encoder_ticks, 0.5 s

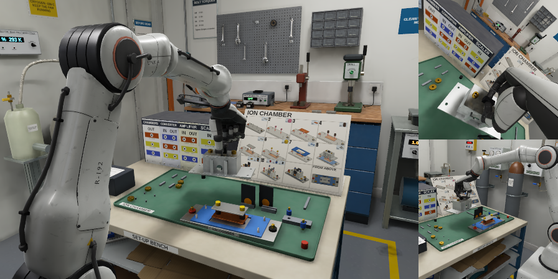R joints 2 16 89 -6 44 -20, 736 15 172, 1 0 -100, 100 7 1, 0, tips 23 52 155, 26 80 157, 9 64 89, -15 61 79, -31 60 72. Torso joints 439. Base. Camera -169 -343 491, 88 40 -27, 40 -91 -3
2067,2226,3063,1980,2545,1820,0,23,52,155,26,80,157,9,64,89,-15,61,79,-31,60,72,439,0,0,2048

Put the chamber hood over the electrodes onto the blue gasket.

2123,2083,3219,2012,2540,1775,0,27,72,144,30,60,144,9,63,89,-15,62,79,-31,60,72,439,0,0,2048
